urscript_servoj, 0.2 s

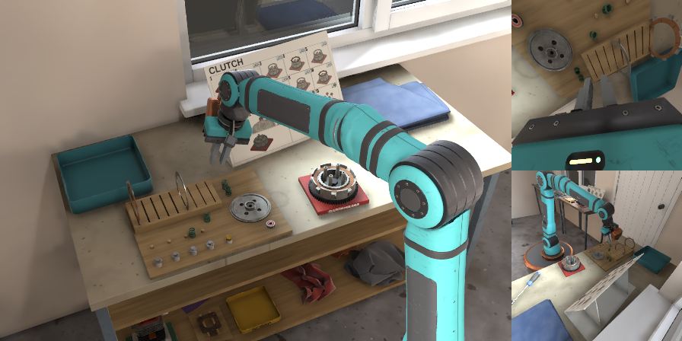R joints 5 6 98 15 65 18, 762 -16 167, 23 21 -95, 44 85 29, 16. Camera -161 671 1103, 57 -50 -65, -68 -74 -2
servoj([0.0956, 0.1037, 1.7026, 0.2546, 1.1309, 0.3083])
rq_move(218)

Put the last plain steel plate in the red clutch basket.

servoj([-0.0322, 0.2382, 1.5169, 0.0771, 1.3135, 0.3906])
